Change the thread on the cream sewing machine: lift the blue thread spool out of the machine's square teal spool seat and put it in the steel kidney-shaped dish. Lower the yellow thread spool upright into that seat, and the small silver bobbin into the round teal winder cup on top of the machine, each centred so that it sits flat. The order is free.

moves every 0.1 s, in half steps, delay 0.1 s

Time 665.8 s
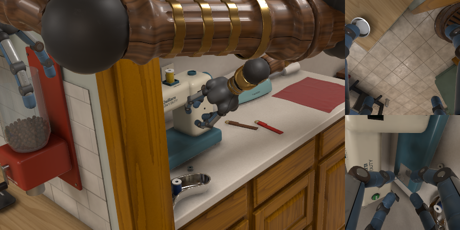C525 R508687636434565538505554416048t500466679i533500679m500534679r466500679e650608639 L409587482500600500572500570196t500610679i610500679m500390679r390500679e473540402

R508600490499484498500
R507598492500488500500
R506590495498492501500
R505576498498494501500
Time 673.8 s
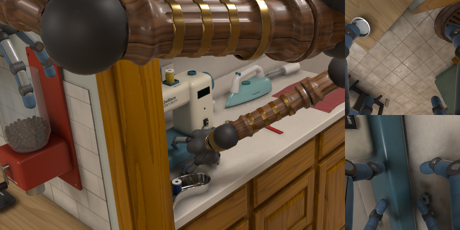C525 R501727648459559570460557428096t500442679i557500679m500558678r442500678e625641607 L409587482500600500572500570196t500610679i610500679m500390679r390500679e473540402

R532500503
R532500503
R530500504
R526498504
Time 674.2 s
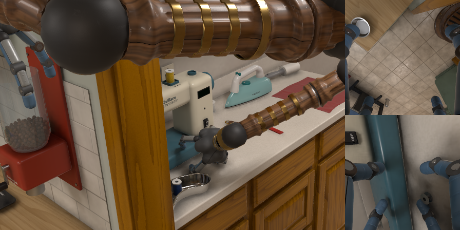C525 R508727649459559570460557428096t500442679i557500679m499557678r442500678e632642609 L409587482500600500572500570196t500610679i610500679m500390679r390500679e473540402

R519498503
R512500501
hold
hold
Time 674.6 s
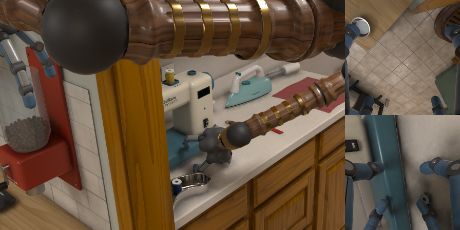C525 R510727649459559570460557428095t500442679i557500679m499557678r442500678e634643609 L409587482500600500572500570196t500610679i610500679m500390679r390500679e473540402

hold
hold
R500496496499494498500t500501500i499500500m501499500r501500500
R498494490497486497500t500504499i495500499m501495499r505500499
R498494490494482496500i494500499m500494499r506500499
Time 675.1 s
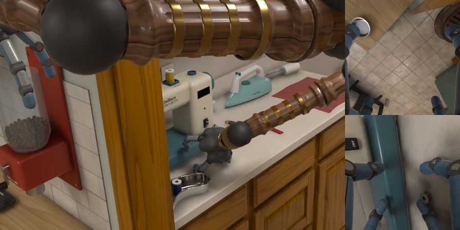C525 R509727648457560567464557426093t500444678i555500678m500556678r444500678e635642611 L409587482500600500572500570196t500610679i610500679m500390679r390500679e473540402

R498496490496482495500t500503500
R497498493496482495500t500500501i500500501m500500501r500500501
R496500491493480494500t500503501i497500501m500498501r503500501
R497500493493482494500t500504500m500497501
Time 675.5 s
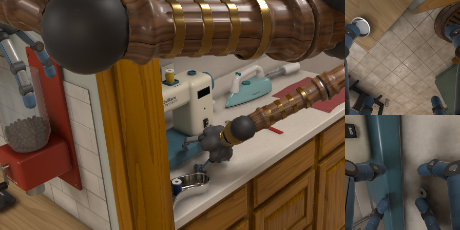C525 R508727646450565558478555419086t500447679i552500679m500552678r447500678e638638615 L409587482500600500572500570196t500610679i610500679m500390679r390500679e473540402

R498500496494482496500t500505500i496500500r504500500
R499504494494482496500t500505500i495500500m500496500r504500500
R500502496494482496500t500504500m500495500r504500500
R499504494496484495500t500505500i496500500r504500500
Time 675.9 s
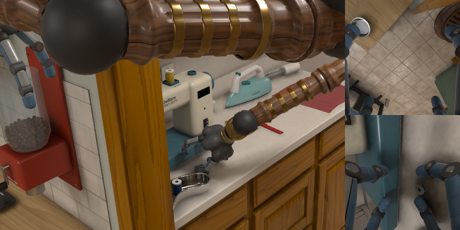C525 R506728644445569548491552415075t500453679i546500679m500547679r452500679e639634620 L409587482500600500572500570196t500610679i610500679m500390679r390500679e473540402

R500504496496486495500t500505500i496500500m500496500r504500500
R500506496494486496500t500505500i496500500m500496500r504500500
R501506497496488495500t500505500i496500500m500496500r506500500
R503508497497490497500t500505500i496500500m500496500r504500500
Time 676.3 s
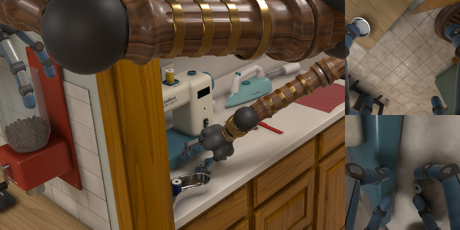C525 R506730643443572540501550413063t500460679i542500679m500542679r457500679e638629623 L409587482500600500572500570196t500610679i610500679m500390679r390500679e473540402

R504506498497492499500t500505500i496500500m500496500r504500500
R504508498497494499500t500504500i496501500m501497500r504500500
R504510498t500504500i496501500m501497500r504500500
R504508498500498500500i497502501m502497501r504500500
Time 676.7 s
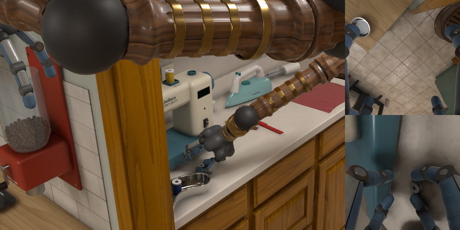C525 R506731642442573537506548413051t500465679i535498678m498536678r462500679e637628624 L409587482500600500572500570196t500610679i610500679m500390679r390500679e473540402

Ri498502501m502498501r504500500
R503504501500500500500t500502499i500502500m503500500r503500499
Rt500504499i497502499m502497499r505500498
Rm502498499
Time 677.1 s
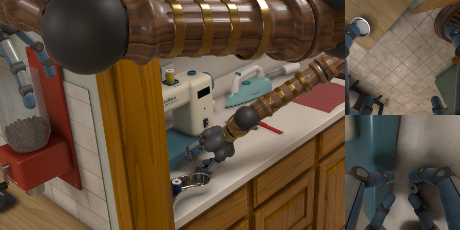C525 R506732642442573536506548413044t500469678i531498677m498532677r467500678e637628624 L409587482500600500572500570196t500610679i610500679m500390679r390500679e473540402

Rt500503499r503500499
Ri499501500m502499500r502500500
Rt500502500i499501500r502500500
Rt500501500
Rt500501500i499501500
Rt500501500m501499501r501500500
Rr501500500
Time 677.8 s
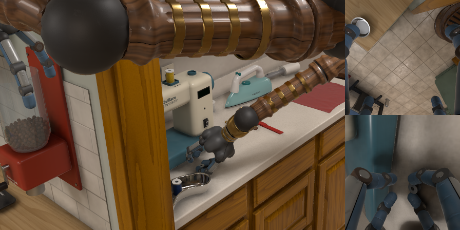C525 R506732642442573536506548413036t500473677i528500677m499528677r471500677e637628624 L409587482500600500572500570196t500610679i610500679m500390679r390500679e473540402

Rt500501500i499500500m501499500r502500500
Rt500501500
Rt500501500i498500500
Rt500501500m500499500r501500500
Rt500501500
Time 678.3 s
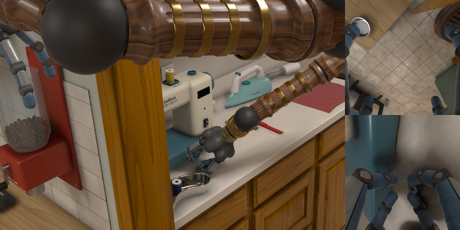C525 R506732642442573536506548413034t500474677i527500677m500527676r473500677e637628624 L409587482500600500572500570196t500610679i610500679m500390679r390500679e473540402

Rt500501500r501500500
Rt500501500i498500500m501499500
Rt500501500r501500500
Rt500501500m501498500r501500500
